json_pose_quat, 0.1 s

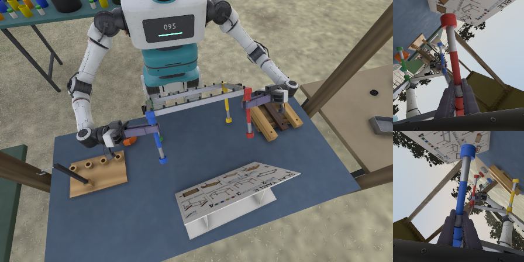R 508 -133 276, 16 98 16, -78 22 -59, 15. L 488 232 279, 25 -95 16, 74 30 60, 15. Base. Camera 880 -90 854, -48 15 -86, 25 97 3
{"right": {"position": [0.508, -0.133, 0.276], "rotation": [0.704, -0.556, 0.336, 0.285], "gripper": 0.015}, "left": {"position": [0.488, 0.232, 0.279], "rotation": [0.720, 0.540, 0.361, -0.246], "gripper": 0.015}, "base": [0.000, 0.000, 0.000]}

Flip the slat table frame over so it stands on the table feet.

{"right": {"position": [0.519, -0.132, 0.257], "rotation": [0.673, -0.531, 0.397, 0.327], "gripper": 0.000}, "left": {"position": [0.499, 0.233, 0.260], "rotation": [0.692, 0.512, 0.416, -0.292], "gripper": 0.000}}
